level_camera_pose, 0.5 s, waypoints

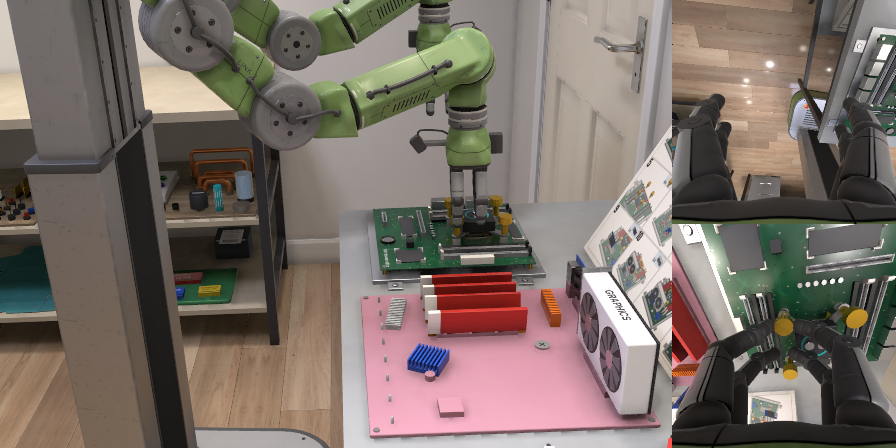R 193 520 1186, 3 100 -2, 9 2 100, 18, tips 19 -17 147, 18 18 146, -18 12 146, -18 -13 145. L 174 420 1534, 0 100 0, 6 0 -100, 126, tips 18 74 147, 18 -74 147, -18 -74 147, -18 74 147. Base. Camera 588, -2 41 91, 100 4 0
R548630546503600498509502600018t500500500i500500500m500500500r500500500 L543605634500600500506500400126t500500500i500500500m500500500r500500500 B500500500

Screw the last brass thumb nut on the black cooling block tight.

R545630543501600498595500531002t500508498i499489497m500493498r500506498 L543605633500600500506500400126
